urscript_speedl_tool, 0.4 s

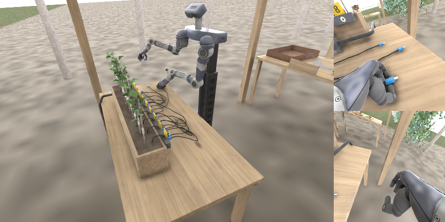R -308 633 2056, 2 96 -29, -100 0 -5, 16, tips 17 25 106, 17 69 107, 7 44 74, -10 40 66, -21 39 60. L -103 858 1785, -18 92 35, 89 0 46, 15, tips 17 -26 106, 17 -68 107, 7 -44 74, -9 -40 66, -21 -39 60. Base. Camera 854, -3 55 84, 100 5 0

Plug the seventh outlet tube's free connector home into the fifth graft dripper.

speedl(in_tool([0.000, 0.000, 0.000, 0.00, 0.00, 0.00]), a=5) # right
rq_move(213) # right
set_thumb([0.000, 0.000, 0.000]) # right
set_index([0.000, 0.000, 0.000]) # right
set_middle([0.000, 0.000, 0.000]) # right
set_ring([0.000, 0.000, 0.000]) # right
set_little([0.000, 0.000, 0.000]) # right
speedl(in_tool([0.003, -0.001, -0.003, 0.00, 0.00, 0.00]), a=5) # left
rq_move(231) # left
set_thumb([0.001, -0.010, -0.001]) # left
set_index([0.002, 0.016, 0.001]) # left
set_middle([0.000, 0.000, 0.000]) # left
set_ring([0.000, 0.000, 0.000]) # left
set_little([0.000, 0.000, 0.000]) # left
set_base([0.000, 0.000, 0.000])
